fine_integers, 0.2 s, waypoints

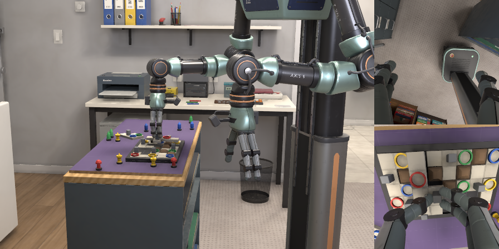R 364 -295 78, 3 6 -100, 38 92 7, 8, tips 0 -13 145, 12 12 147, -12 12 146. L 301 300 128, 0 0 -100, 0 -100 0, 126, tips 0 75 145, 12 -74 147, -12 -74 147. Base. Camera 748 1300 464, -29 -93 -21, -96 30 1
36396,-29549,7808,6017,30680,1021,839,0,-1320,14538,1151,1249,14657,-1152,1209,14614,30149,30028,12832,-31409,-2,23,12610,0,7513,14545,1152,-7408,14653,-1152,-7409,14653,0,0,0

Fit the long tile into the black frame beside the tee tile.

36435,-29494,6845,6110,30733,1108,0,0,-746,14331,1151,932,14543,-1152,858,14538,30183,30042,12805,-31407,-5,18,12610,0,7516,14543,1152,-7410,14652,-1151,-7410,14652,-4,-10,1
